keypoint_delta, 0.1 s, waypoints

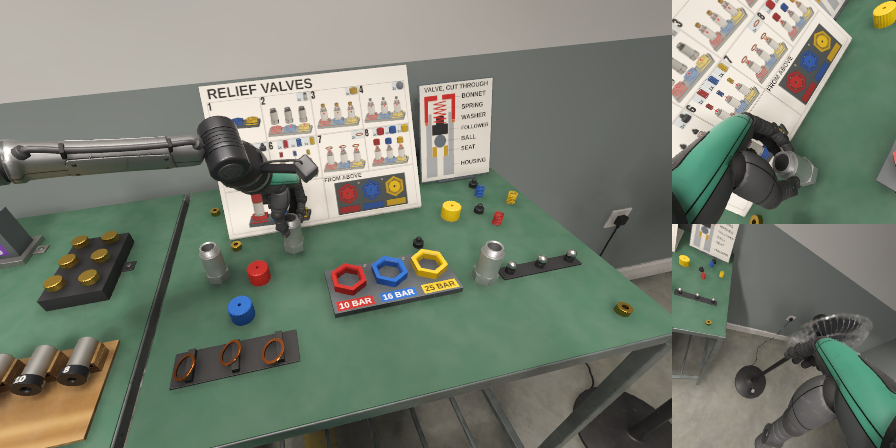R 554 73 6, -1 100 0, 29 0 96, 96, tips 15 -12 123, 21 106 124, 4 106 125, -13 107 122, -28 104 102. L -102 365 466, 1 100 -1, -30 0 -95, 27, tips 15 -25 124, 24 -68 125, 6 -67 125, -10 -40 62, -21 -39 55. Base. Head 18 30. Camera 430, -3 62 78, 100 5 0

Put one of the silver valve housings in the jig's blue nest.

R500500500500500499502500499 L546474478503501513495501486t501480494i499511497m500510496r500500497l500500498 B500500500 E497499
